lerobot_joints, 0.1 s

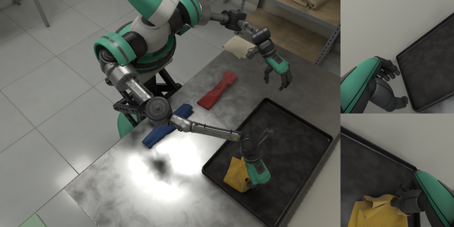R joints 89 11 -72 40 47 -66 46, 754 -136 50, -5 2 -100, 97 -25 -5, 0, tips 14 38 126, 20 51 126, 5 52 127, -13 47 121, -27 48 109. L joints 63 55 -38 115 46 -81 42, 584 231 176, 18 -2 -98, -98 1 -18, 52, tips 15 -14 124, 21 -80 125, 4 -80 125, -12 -81 122, -27 -83 110. Torso joints 191. Base. Camera 758 -637 1042, -39 42 -82, 74 67 0
{"right_j1.pos": 89.2, "right_j2.pos": 11.5, "right_j3.pos": -71.7, "right_j4.pos": 40.4, "right_j5.pos": 46.7, "right_j6.pos": -65.9, "right_j7.pos": 46.4, "right_grip.pos": 0, "right_thumb_x.pos": 14.3, "right_thumb_y.pos": 37.9, "right_thumb_z.pos": 125.8, "right_index_x.pos": 19.8, "right_index_y.pos": 51.3, "right_index_z.pos": 125.8, "right_middle_x.pos": 4.5, "right_middle_y.pos": 52.1, "right_middle_z.pos": 126.7, "right_ring_x.pos": -12.6, "right_ring_y.pos": 47.4, "right_ring_z.pos": 121.3, "right_little_x.pos": -27.2, "right_little_y.pos": 48.4, "right_little_z.pos": 109.2, "left_j1.pos": 63.4, "left_j2.pos": 54.9, "left_j3.pos": -37.6, "left_j4.pos": 114.8, "left_j5.pos": 45.8, "left_j6.pos": -80.7, "left_j7.pos": 41.8, "left_grip.pos": 54, "left_thumb_x.pos": 14.7, "left_thumb_y.pos": -13.5, "left_thumb_z.pos": 124.4, "left_index_x.pos": 21.3, "left_index_y.pos": -80.4, "left_index_z.pos": 125.2, "left_middle_x.pos": 4.1, "left_middle_y.pos": -80.2, "left_middle_z.pos": 125.2, "left_ring_x.pos": -12.2, "left_ring_y.pos": -80.9, "left_ring_z.pos": 121.5, "left_little_x.pos": -27.3, "left_little_y.pos": -82.5, "left_little_z.pos": 109.6, "t1.pos": 190.7, "forward.pos": 0.0, "left.pos": 0.0, "turn_left.pos": 0.0}

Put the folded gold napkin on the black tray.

{"right_j1.pos": 89.3, "right_j2.pos": 8.1, "right_j3.pos": -71.0, "right_j4.pos": 33.2, "right_j5.pos": 48.0, "right_j6.pos": -62.3, "right_j7.pos": 41.3, "right_grip.pos": 0, "right_thumb_x.pos": 18.8, "right_thumb_y.pos": 71.8, "right_thumb_z.pos": 110.2, "right_index_x.pos": 19.4, "right_index_y.pos": 32.4, "right_index_z.pos": 118.0, "right_middle_x.pos": 4.9, "right_middle_y.pos": 41.4, "right_middle_z.pos": 121.0, "right_ring_x.pos": -12.6, "right_ring_y.pos": 47.2, "right_ring_z.pos": 121.2, "right_little_x.pos": -27.1, "right_little_y.pos": 48.4, "right_little_z.pos": 109.2, "left_j1.pos": 63.4, "left_j2.pos": 54.9, "left_j3.pos": -37.6, "left_j4.pos": 114.8, "left_j5.pos": 45.9, "left_j6.pos": -80.6, "left_j7.pos": 41.8, "left_grip.pos": 55, "left_thumb_x.pos": 14.8, "left_thumb_y.pos": -13.1, "left_thumb_z.pos": 124.4, "left_index_x.pos": 21.3, "left_index_y.pos": -80.6, "left_index_z.pos": 125.2, "left_middle_x.pos": 4.2, "left_middle_y.pos": -80.3, "left_middle_z.pos": 125.2, "left_ring_x.pos": -12.2, "left_ring_y.pos": -80.5, "left_ring_z.pos": 121.6, "left_little_x.pos": -27.1, "left_little_y.pos": -82.1, "left_little_z.pos": 109.6, "t1.pos": 190.7, "forward.pos": -0.1, "left.pos": -0.1, "turn_left.pos": 0.0}
